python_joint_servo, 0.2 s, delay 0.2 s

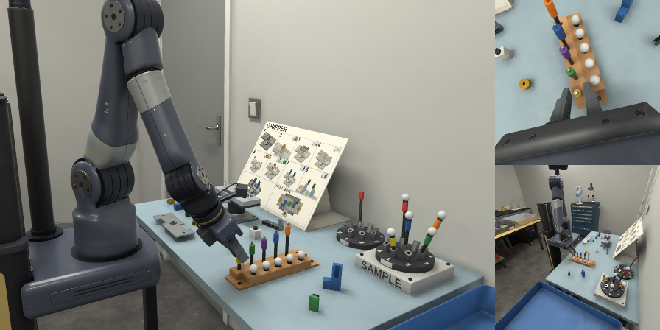R joints 63 24 129 73 31 53, 296 -223 61, 56 -1 -83, -2 -100 0, 24. Torso joints 508. Base. Camera -155 -959 480, 52 82 -24, 85 -53 2
arm.servo_j([1.102, 0.413, 2.249, 1.268, 0.540, 0.923])
arm.gripper.move(0.024)
torso.move(0.508)
base.move(0.000, 0.000, 0.000)

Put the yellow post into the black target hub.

arm.servo_j([1.101, 0.448, 2.253, 1.335, 0.529, 0.846])
